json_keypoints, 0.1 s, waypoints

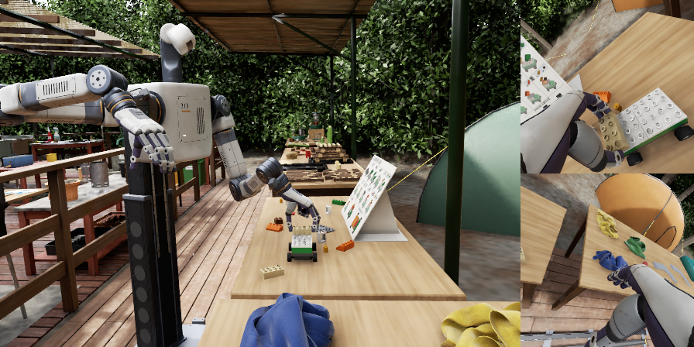R 359 -451 356, 0 0 -100, 100 0 0, 96, tips 15 -12 123, 21 106 124, 4 106 125, -13 107 122, -28 104 102. L 506 70 81, 0 -1 -100, -92 -39 0, 58, tips 16 -11 124, 24 -84 125, 6 -84 125, -10 -43 56, -22 -42 51. Base. Camera 1022 -1123 468, -48 86 -15, 87 48 -4
{"right": {"points": [358.7, -450.6, 476.3, 300.8, -450.5, 356.3, 416.8, -450.6, 356.4], "thumb": [15.0, -12.0, 123.1], "index": [21.1, 105.6, 124.2], "middle": [4.0, 106.3, 125.3], "ring": [-12.5, 106.7, 121.6], "little": [-28.1, 104.4, 102.2]}, "left": {"points": [505.9, 71.1, 201.2, 470.3, 54.9, 81.2, 542.5, 85.3, 81.2], "thumb": [15.5, -10.7, 124.2], "index": [24.0, -83.9, 125.2], "middle": [6.5, -84.0, 125.2], "ring": [-9.8, -42.6, 56.0], "little": [-22.0, -41.8, 50.6]}, "base": [0.0, 0.0, 0.000]}

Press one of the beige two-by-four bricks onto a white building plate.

{"right": {"points": [359.0, -450.4, 476.3, 301.0, -450.4, 356.3, 417.0, -450.5, 356.3]}, "left": {"points": [507.9, 72.3, 198.3, 479.5, 59.6, 78.3, 537.2, 83.1, 78.3], "thumb": [20.0, -57.7, 109.8], "index": [21.7, -59.9, 121.8], "middle": [5.7, -60.0, 119.2], "ring": [-9.9, -42.8, 55.9], "little": [-21.3, -41.0, 51.3]}, "base": [0.0, -0.2, 0.000]}
